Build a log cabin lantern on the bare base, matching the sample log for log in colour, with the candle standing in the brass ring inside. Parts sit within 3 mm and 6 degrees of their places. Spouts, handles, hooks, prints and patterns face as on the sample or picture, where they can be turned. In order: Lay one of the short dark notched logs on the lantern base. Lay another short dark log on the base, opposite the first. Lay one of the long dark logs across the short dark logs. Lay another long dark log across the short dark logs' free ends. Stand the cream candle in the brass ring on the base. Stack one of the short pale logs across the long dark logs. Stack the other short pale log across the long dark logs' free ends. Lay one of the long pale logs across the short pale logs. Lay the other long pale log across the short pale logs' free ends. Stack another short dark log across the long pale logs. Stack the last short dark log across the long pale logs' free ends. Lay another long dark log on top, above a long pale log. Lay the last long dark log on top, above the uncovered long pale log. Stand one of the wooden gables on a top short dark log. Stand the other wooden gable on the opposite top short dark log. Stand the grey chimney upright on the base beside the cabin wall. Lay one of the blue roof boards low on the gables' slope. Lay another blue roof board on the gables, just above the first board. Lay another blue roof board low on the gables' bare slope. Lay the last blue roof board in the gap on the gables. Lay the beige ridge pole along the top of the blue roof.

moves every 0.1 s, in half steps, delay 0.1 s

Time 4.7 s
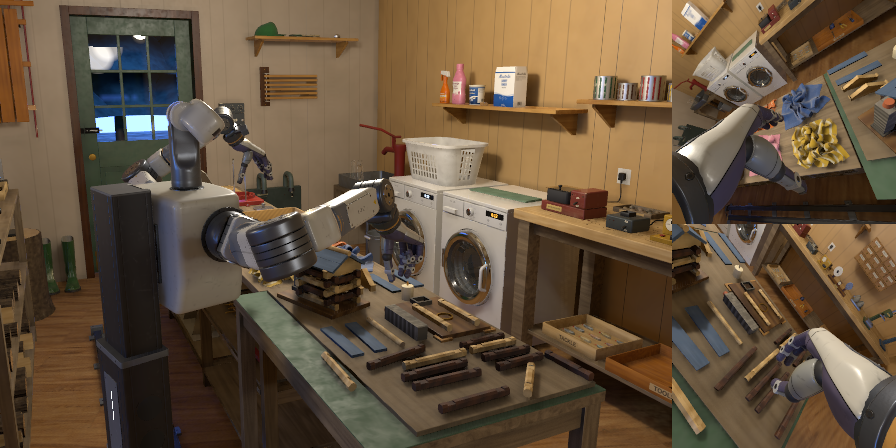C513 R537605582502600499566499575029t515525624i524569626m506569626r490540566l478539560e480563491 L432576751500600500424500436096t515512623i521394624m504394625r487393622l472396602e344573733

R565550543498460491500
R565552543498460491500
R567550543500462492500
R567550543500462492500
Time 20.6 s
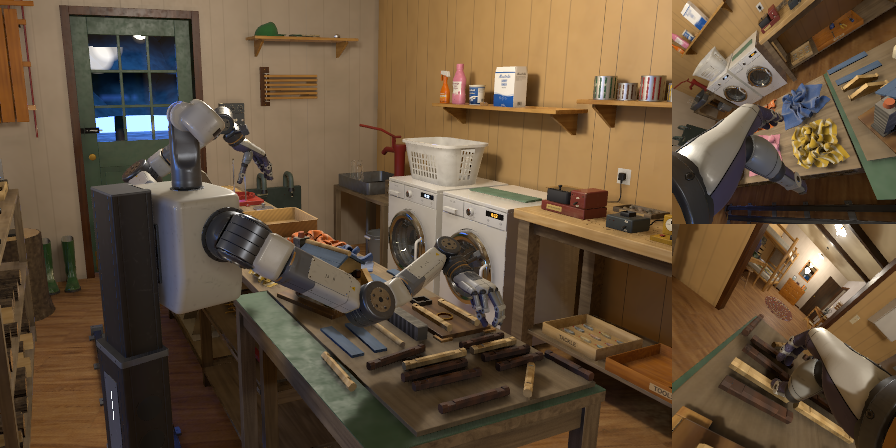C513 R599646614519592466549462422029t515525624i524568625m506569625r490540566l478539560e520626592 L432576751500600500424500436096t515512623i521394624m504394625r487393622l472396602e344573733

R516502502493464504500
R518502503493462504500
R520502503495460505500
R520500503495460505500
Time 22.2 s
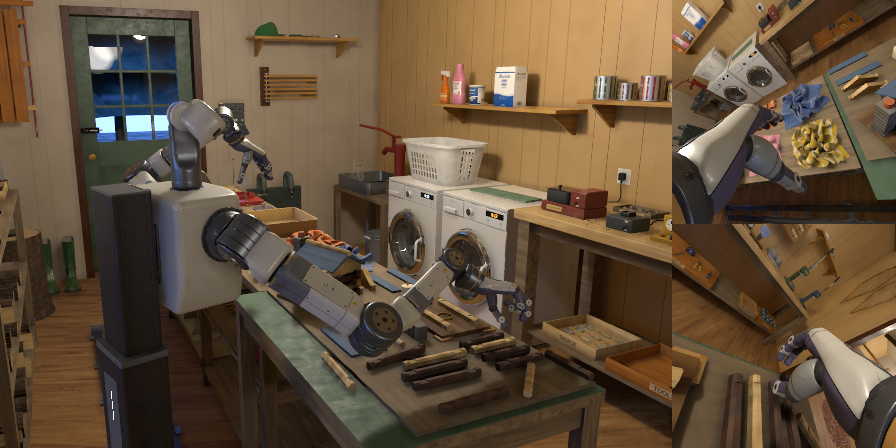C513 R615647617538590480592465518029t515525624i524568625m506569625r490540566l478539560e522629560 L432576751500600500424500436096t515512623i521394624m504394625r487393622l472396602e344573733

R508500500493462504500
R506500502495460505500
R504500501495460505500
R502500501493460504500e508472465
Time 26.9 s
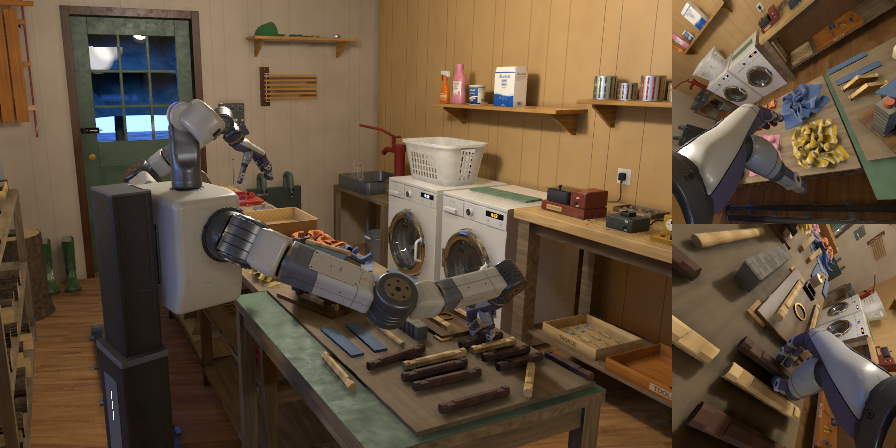C513 R597660622520597510453500588021t515529624i524565625m506565625r490540566l478539560e530613561 L432576751500600500424500436096t515512623i521394624m504394625r487393622l472396602e344573733

Ri500496500m500496500
Ri500496500m500496500
Rt500501500i499500500m500501500
Rt500507498i499499499m500499499l501500499
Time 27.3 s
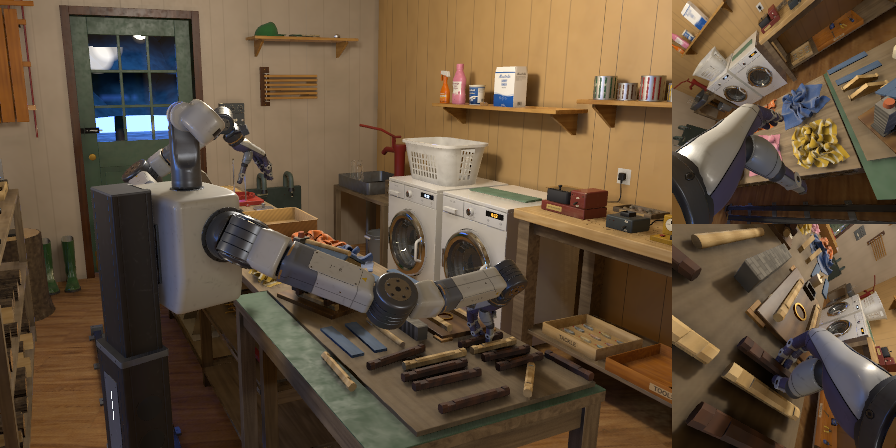C513 R597660622520597510453500588016t515531625i524561625m506561625r490540566l478539560e530613561 L432576751500600500424500436096t515512623i521394624m504394625r487393622l472396602e344573733

Rt501512496i499497498m500496498r500501498l501500497
R500498500t501515495i499494498m499493497r500500497
R500482500t501513496i499493498
R496462505r500500497l501500497
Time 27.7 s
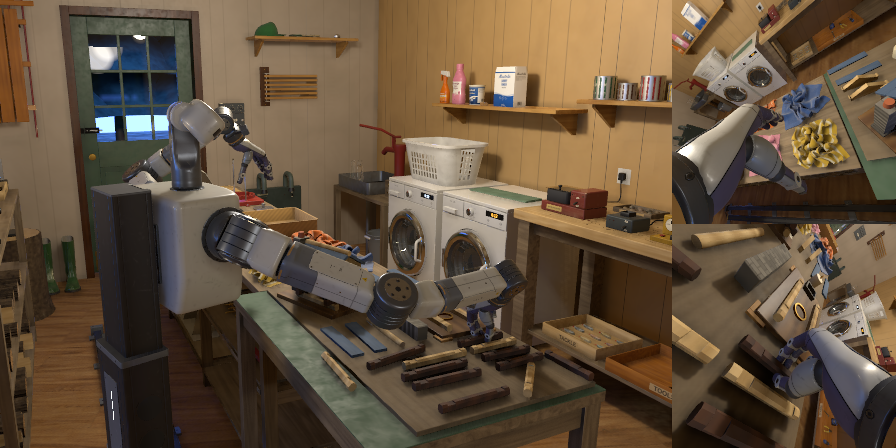C513 R597660622520597510453500588013t515534624i524562625m506562625r490540563l479539557e530613561 L432576751500600500424500436096t515512623i521394624m504394625r487393622l472396602e344573733

R486450529r500500497
R472448557500502500500e505488504
R460462584m500494498r500500497l500500498
R454476597501504502500
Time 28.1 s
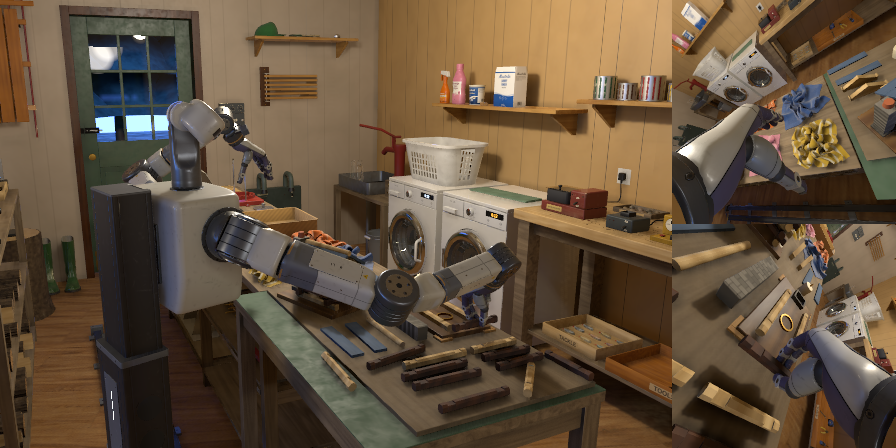C513 R593650629520597510454501589013t515533624i523562625m506562625r491540560l480539555e531611561 L432576751500600500424500436096t515512623i521394624m504394625r487393622l472396602e344573733

R450484606
R452486605500504500500r499501498l500501498
R450486605
R451486603502502501500
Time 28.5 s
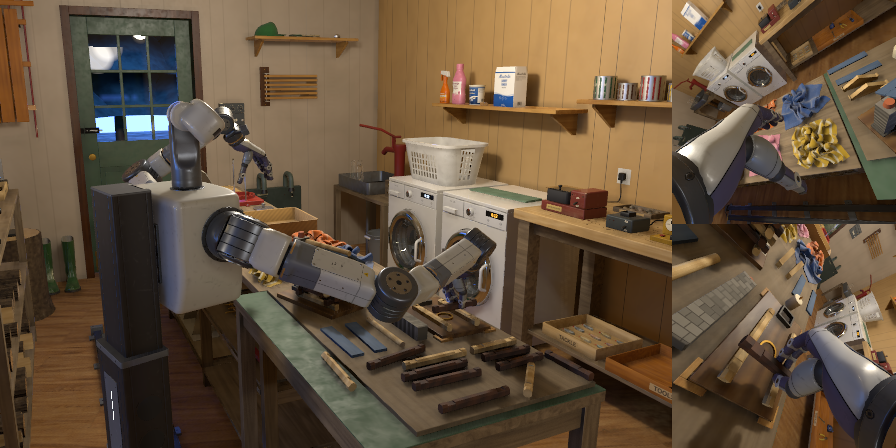C513 R583647651520598510456500590013t515533624i523562625m506562625r490540558l479540552e531612569 L432576751500600500424500436096t515512623i521394624m504394625r487393622l472396602e344573733

R452488599502502501500t500512496r500501499l500501499
R457498590
R471514560500502500500
R488526530r500502499l500501499
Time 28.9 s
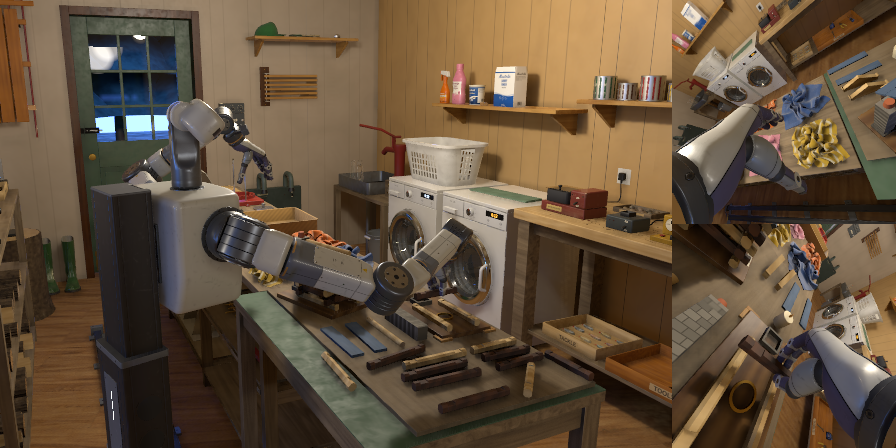C513 R573645670520598510457500590013t515533624i523562625m506562625r490541557l478541551e530613581 L432576751500600500424500436096t515512623i521394624m504394625r487393622l472396602e344573733

R496522507
R499510502
hold
R500500500
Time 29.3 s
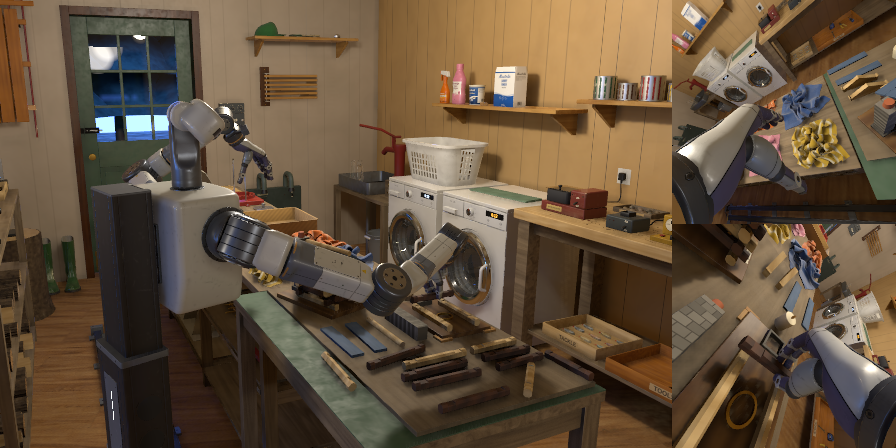C513 R572649672520598510458500591013t515533624i523561625m506562625r490543556l478542550e529614583 L432576751500600500424500436096t515512623i521394624m504394625r487393622l472396602e344573733

hold
hold
hold
R501512496508500502500
R500520494512500503500
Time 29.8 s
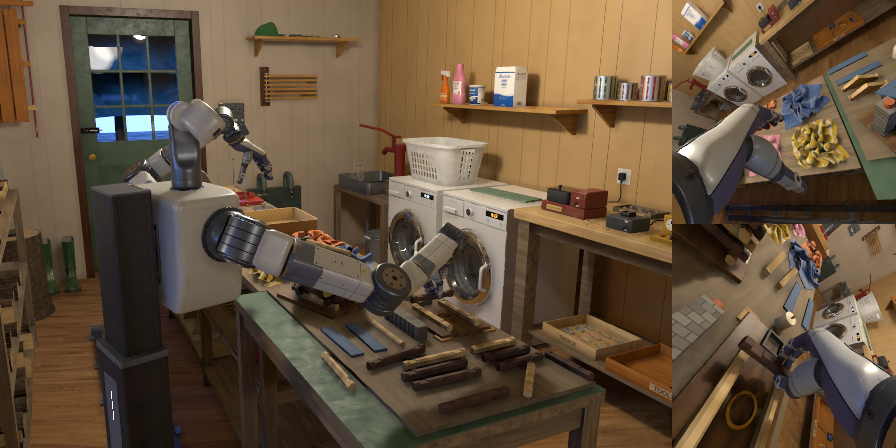C513 R572649673520598510458500591013t515533624i523561625m506562625r490543556l478542550e529614583 L432576751500600500424500436096t515512623i521394624m504394625r487393622l472396602e344573733

R500518494510500503500
R501506498
R500506500
R499510502
